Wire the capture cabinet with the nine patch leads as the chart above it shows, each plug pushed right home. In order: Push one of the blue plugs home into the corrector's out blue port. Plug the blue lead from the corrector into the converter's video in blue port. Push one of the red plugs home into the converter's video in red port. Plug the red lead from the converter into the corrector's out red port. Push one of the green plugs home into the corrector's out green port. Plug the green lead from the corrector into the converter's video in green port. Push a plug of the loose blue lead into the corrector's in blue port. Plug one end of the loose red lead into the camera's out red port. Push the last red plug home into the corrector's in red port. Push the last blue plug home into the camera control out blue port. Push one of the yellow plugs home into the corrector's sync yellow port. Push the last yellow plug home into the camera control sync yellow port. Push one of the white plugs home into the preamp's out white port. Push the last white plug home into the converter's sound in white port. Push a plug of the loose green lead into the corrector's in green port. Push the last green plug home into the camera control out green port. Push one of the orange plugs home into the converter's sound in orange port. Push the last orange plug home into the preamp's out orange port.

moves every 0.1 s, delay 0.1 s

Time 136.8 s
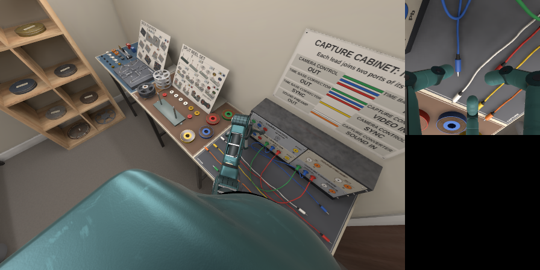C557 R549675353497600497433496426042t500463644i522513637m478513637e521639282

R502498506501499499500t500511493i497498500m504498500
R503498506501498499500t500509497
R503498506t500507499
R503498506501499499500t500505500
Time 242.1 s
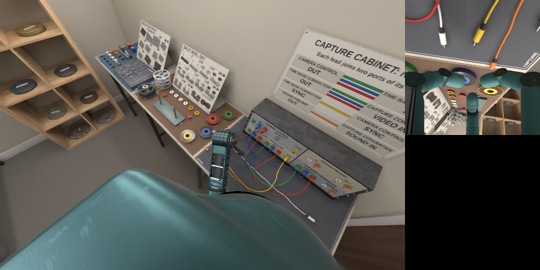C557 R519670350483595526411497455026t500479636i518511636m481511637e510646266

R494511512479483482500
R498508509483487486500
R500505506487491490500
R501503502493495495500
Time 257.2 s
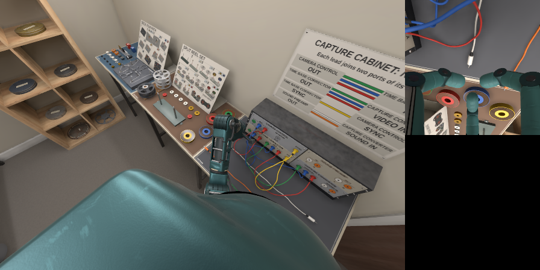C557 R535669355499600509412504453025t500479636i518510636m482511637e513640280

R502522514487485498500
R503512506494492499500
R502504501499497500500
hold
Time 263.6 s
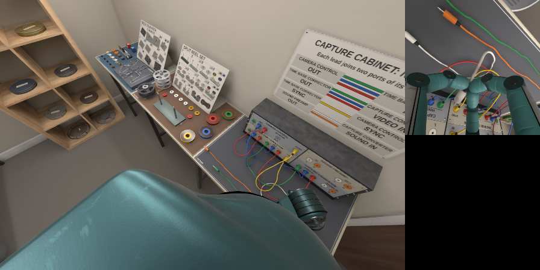C557 R591660267504593535427479565003t500485636i503502636m490506635e528647246

R575490489523514511500
R573492501522512510500
R567495512519510508500
R557498520514506504500
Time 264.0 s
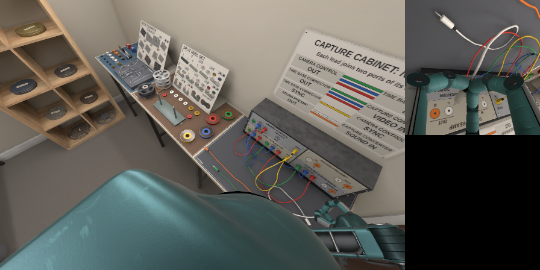C557 R624657269499576565445445563003t500485636i503502636m490506635e554636242

R545501524508503501500
R530503524504501499500m505497497
R517505521
R507504514t500507496
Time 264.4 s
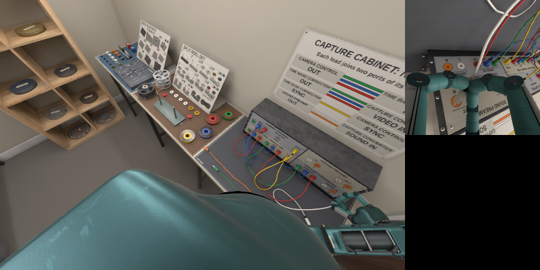C557 R635658278499573569446442561003t500485637i503502636m491505635e564629244

Rt500506497i494497495m503498498
hold
hold
R494502510
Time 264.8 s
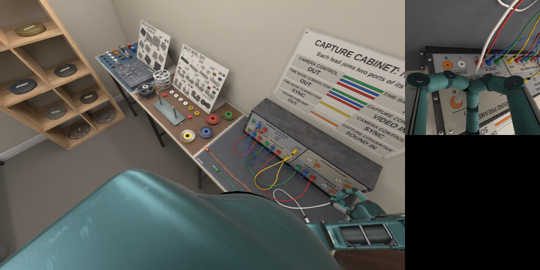C557 R635658278500573569446442561003t500485637i503502636m490506635e564629245

R488504520500500499500
R485505525501499498500
R486504524
R493502517
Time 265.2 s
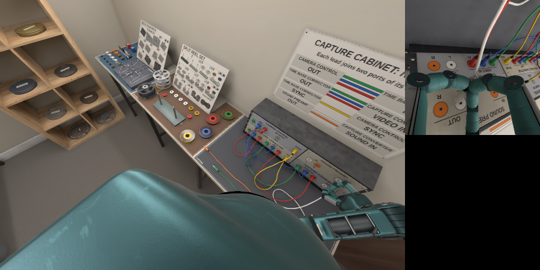C557 R630660287501572569444443560003t500485637i503502636m490506635e559632249

R501501508
R505500504
R505500503
R504499503
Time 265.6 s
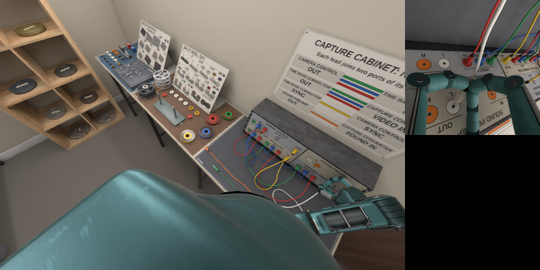C557 R631660291500572569444442560003t500485637i503502636m490505635e560632251

R503498502
R502497500501501499500
R503496498502502498500i493496495
R503495497502503497500t500507496i492496494m504497497
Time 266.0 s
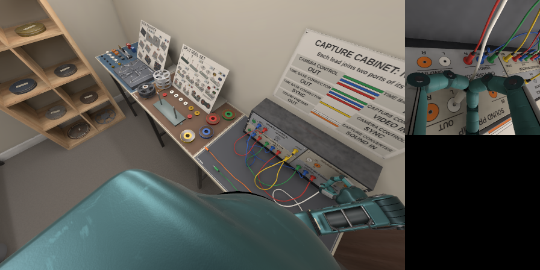C557 R632659290503571570445442560003t500485637i503502636m490505635e560632250

R503493497502504497500i492495493m505497496
R504493497503504497500
R504493498503503496500
R504493498503503496500t500507496
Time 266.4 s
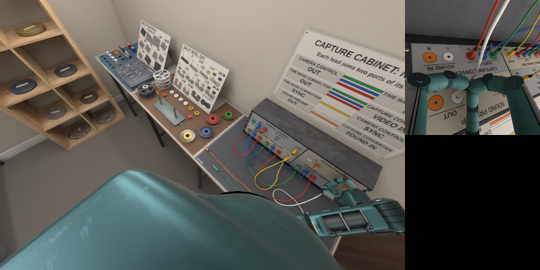C557 R633657289509568572445443561003t500485637i503502636m491505635e558633249

R504493499503504497500
R505495501502503498500
R505498503
R503499503501500499500
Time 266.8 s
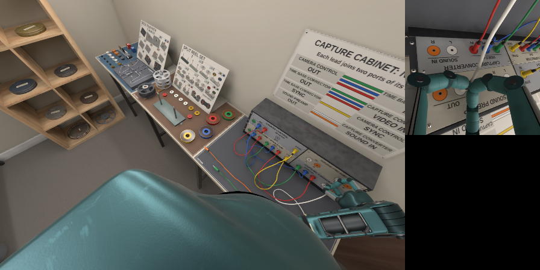C557 R634655289514566574446443562003t500485637i503502636m491505635e557634249

R502499502
hold
hold
hold
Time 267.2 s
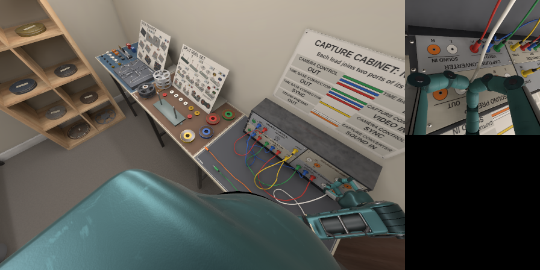C557 R634655289514566574446443561003t500485637i503502636m491505635e557634249

R500500501i493496494m504498497
R500500500501501498500t500502497i501501497m500500499
R501501500503506493500t500498499i510506500m495503501
R502501501506512487500t500497500i513507501m494504502
R502502501508515484500t500496500i513507501
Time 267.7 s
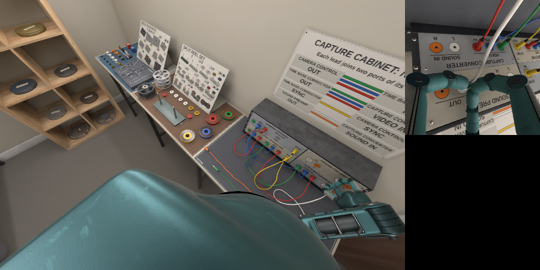C557 R635655289531558575446446564014t500483636i512507636m486508636e550638248

R502502501509515484500
R503502502509515484500t500499500i503502500
R504502502509516484500
R504503503508516484500i499499500
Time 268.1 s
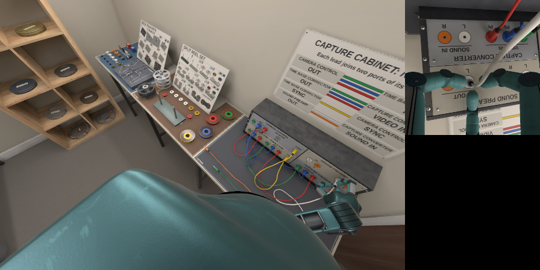C557 R637655289557540572448449569021t500481636i517510636m485509636e535645247

R503502503508514484500t500503500i498499500m502499500
R502501503509508487500t500502499i498499499m502499499
R503500503508503490500t500506496i493496495m508496495
R503501501505501495500t500504500i496498500m503498500
